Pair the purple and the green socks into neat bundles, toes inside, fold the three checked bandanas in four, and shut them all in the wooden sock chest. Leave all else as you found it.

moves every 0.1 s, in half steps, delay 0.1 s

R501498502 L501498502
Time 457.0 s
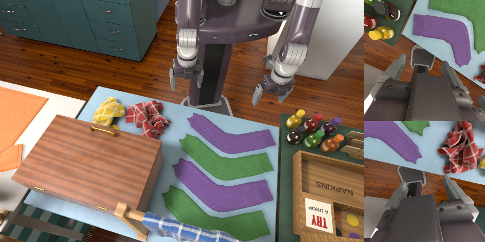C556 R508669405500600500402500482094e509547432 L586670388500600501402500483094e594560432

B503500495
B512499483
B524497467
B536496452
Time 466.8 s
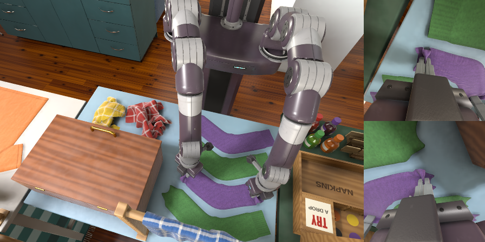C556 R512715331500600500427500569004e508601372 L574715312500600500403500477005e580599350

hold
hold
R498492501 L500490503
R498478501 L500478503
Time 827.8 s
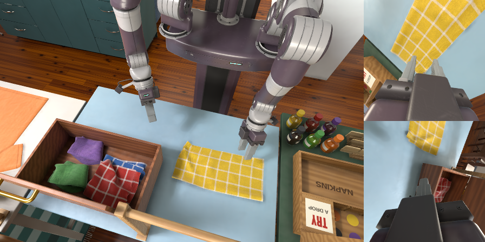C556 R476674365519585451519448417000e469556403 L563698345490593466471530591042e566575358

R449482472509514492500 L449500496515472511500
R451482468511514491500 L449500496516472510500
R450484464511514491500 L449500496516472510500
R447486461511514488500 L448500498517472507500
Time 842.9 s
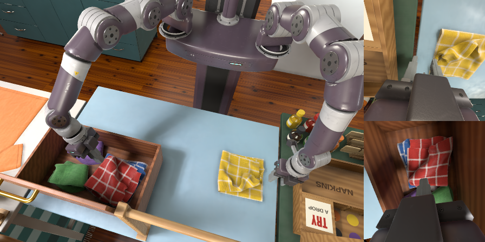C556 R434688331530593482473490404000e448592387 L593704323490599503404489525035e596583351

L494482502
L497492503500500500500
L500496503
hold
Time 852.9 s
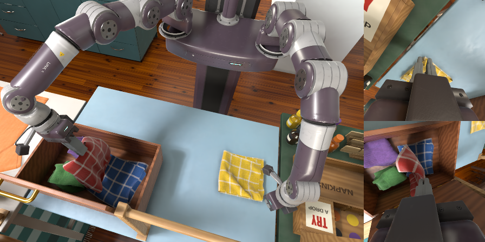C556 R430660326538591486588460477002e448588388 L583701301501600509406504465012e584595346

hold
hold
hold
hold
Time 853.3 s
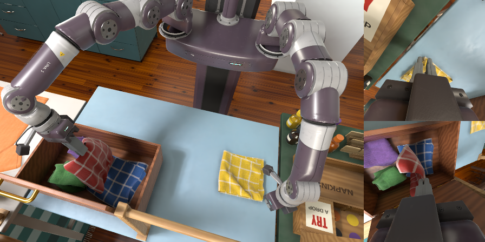C556 R430660326538591486588460477002e448588388 L583701301501600509406504465012e584595346

hold
hold
hold
hold
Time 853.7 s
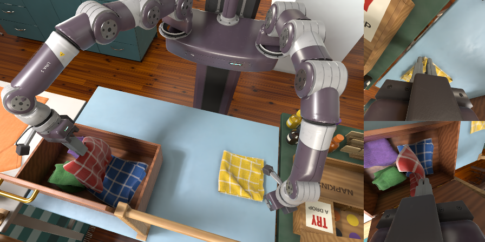C556 R430660326538591486588460477002e448588388 L583701301501600509406504465012e584595346

hold
hold
hold
hold
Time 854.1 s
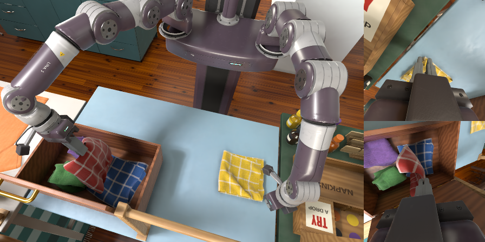C556 R430660326538591486588460477002e448588388 L583701301501600509406504465012e584595346

hold
hold
hold
hold
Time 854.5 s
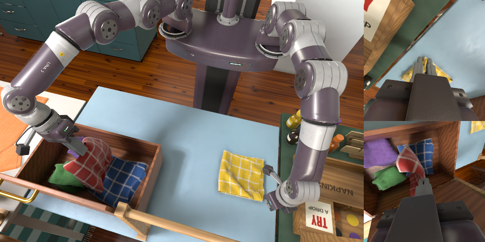C556 R430660326538591486588460477002e448588388 L583701301501600509406504465012e584595346

hold
hold
hold
hold
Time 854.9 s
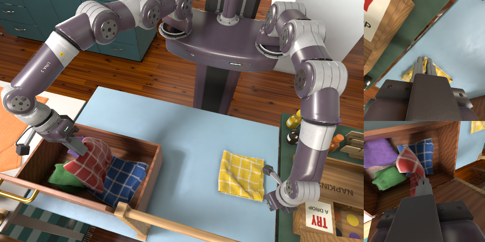C556 R430660326538591486588460477002e448588388 L583701301501600509406504465012e584595346

R491500505500502500500
R481506509500504500500
R475516511500510500500
R477524507500512500500
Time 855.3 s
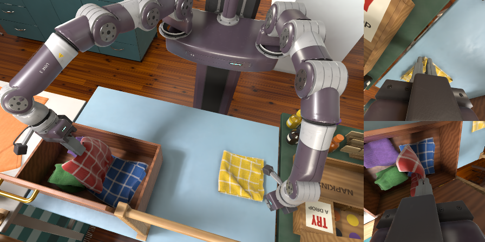C556 R426662327538591485588460474002e446591389 L583701301501600509406504465012e584595346

R494538502500510500500
R513544494498506501500
R532542488500504503500
R544534486501500504500
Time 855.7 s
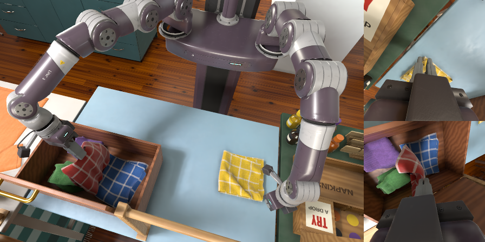C556 R426670326537591483586459469002e445594388 L583701301501600509406504465012e584595346

R546530486502500506500
R546532486502500506500
R545534488
R545534488503500503500
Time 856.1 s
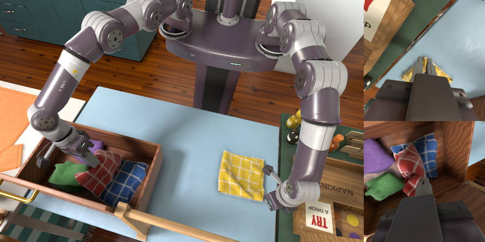C556 R436677323534593485587463469002e450593385 L583701301501600509406504465012e584595346

R542532487503500503500
R542534487503500503500
R542536487503500503500
R540536489504500505500
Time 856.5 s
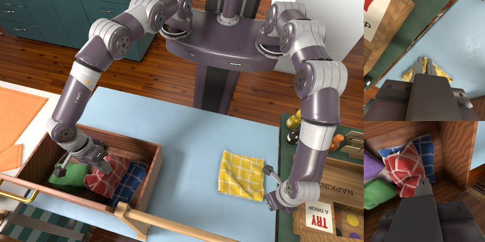C556 R446686320531594487588466468002e457597380 L583701301501600509406504465012e584595346

R538534488502498506500
R535532491502498506500
R526522493
R517512498501500502500
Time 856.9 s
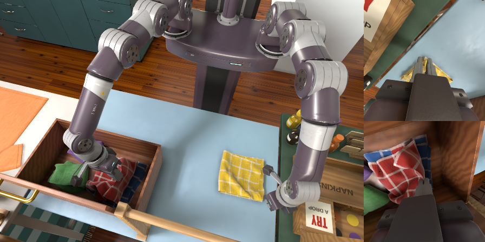C556 R452693318528595490590470468002e461601378 L583701301501600509406504465012e584595346

R508506501
hold
hold
hold
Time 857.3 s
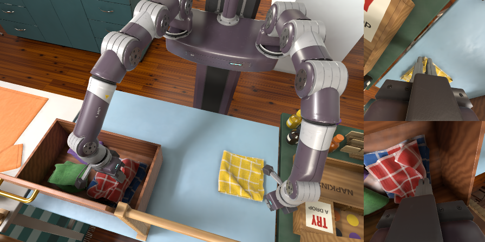C556 R454694317528596490590471468002e462602377 L583701301501600509406504465012e584595346

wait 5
R510498499500504500500
R520496499500508500500
R534496494500514500500
R543498489500518500500
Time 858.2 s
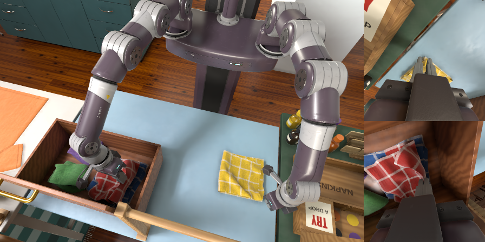C556 R456694316527596489589471464002e464600376 L583701301501600509406504465012e584595346

R548500488500524500500
R545502488499526498500
R536504493499520498500
R524504495500514500500
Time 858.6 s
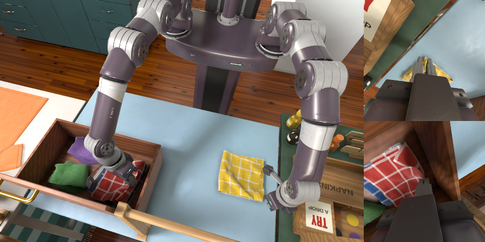C556 R466695314525596485581471449002e469596375 L583701301501600509406504465012e584595346

R511502498500508500500
hold
R500498503
hold
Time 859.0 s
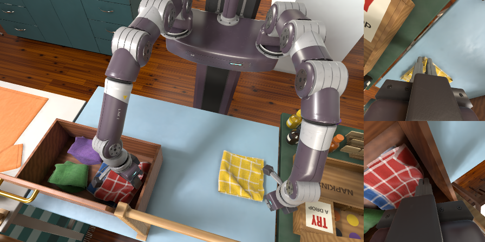C556 R468696313524596483579471446002e471596374 L583701301501600509406504465012e584595346

R500500503
R500508503499502498500
R498516504497504497500
R497526505496504495500
R497534505496506495500
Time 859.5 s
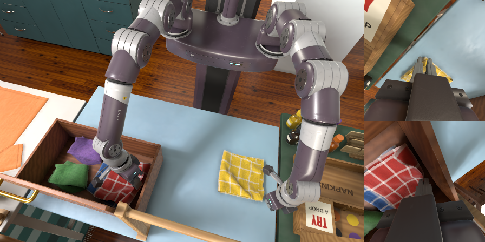C556 R468698313525595482578470445002e470598374 L583701301500600509406503465012e584595346

R498530504496506495500
R498522504496504498500
R498510504
hold
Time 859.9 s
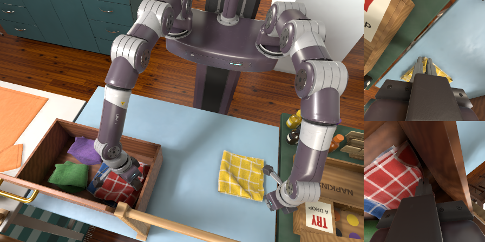C556 R467704313527594479575466443002e469603375 L583701301501600509406504465012e584595346

hold
hold
R503498503500500500514
hold
hold
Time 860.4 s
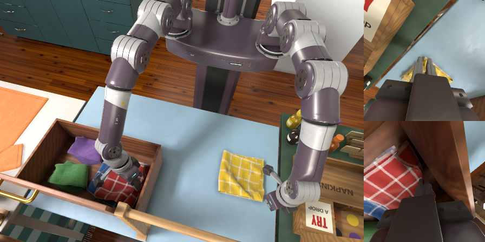C556 R468705314527594479575466443015e469603375 L583701301501600509406504465012e584595346

R500498503
hold
hold
R500496503
R497486505
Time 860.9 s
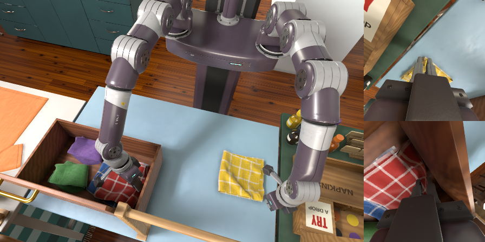C556 R468704314527594479575466443016e469603375 L583701301501600509406504465012e584595346

R494472508
R486450512
R482432519
R481420521499496496500
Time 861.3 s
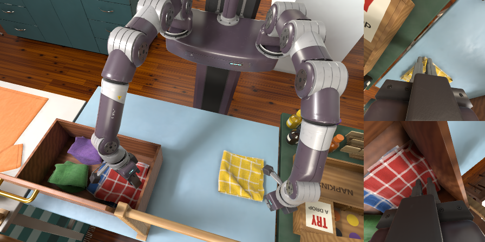C556 R465695316527594479575466443016e467594376 L583701301501600509406504465012e584595346

R481416521496492493500
R484416522496490493500
R486422520498490494500
R492440515499492496500
